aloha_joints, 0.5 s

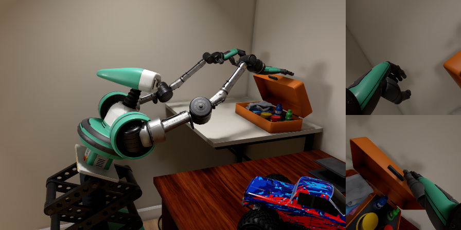R joints 133 11 -47 36 40 -70 12, 847 -172 201, 42 -5 -91, 91 7 41, 30, tips 56 103 74, 27 143 97, 4 153 102, -18 145 97, -40 123 85. L joints 124 12 -34 42 25 -40 10, 901 192 273, 82 0 -58, -57 10 -81, 35, tips 15 -22 124, 22 -72 125, 4 -72 125, -13 -72 122, -28 -74 109. Torso joints 33. Base. Camera -102 -1298 498, 33 89 -31, 94 -35 1
[2.166, 0.215, -0.589, 0.727, 0.444, -0.698, 0.168, 0.36, 0.015, -0.022, 0.124, 0.022, -0.072, 0.125, 0.004, -0.072, 0.125, -0.013, -0.072, 0.122, -0.028, -0.074, 0.109, 2.314, 0.188, -0.816, 0.634, 0.697, -1.215, 0.205, 0.31, 0.056, 0.103, 0.074, 0.027, 0.143, 0.097, 0.004, 0.153, 0.102, -0.018, 0.145, 0.097, -0.040, 0.123, 0.085, 0.033, 0.000, 0.000, 0.000]

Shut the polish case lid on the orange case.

[2.166, 0.215, -0.589, 0.727, 0.444, -0.697, 0.167, 0.36, 0.015, -0.022, 0.124, 0.021, -0.072, 0.125, 0.004, -0.072, 0.125, -0.012, -0.072, 0.122, -0.028, -0.074, 0.109, 2.308, 0.171, -0.792, 0.584, 0.713, -1.179, 0.226, 0.30, 0.056, 0.103, 0.074, 0.027, 0.144, 0.096, 0.004, 0.153, 0.102, -0.018, 0.145, 0.097, -0.040, 0.123, 0.085, 0.033, 0.000, 0.000, 0.000]
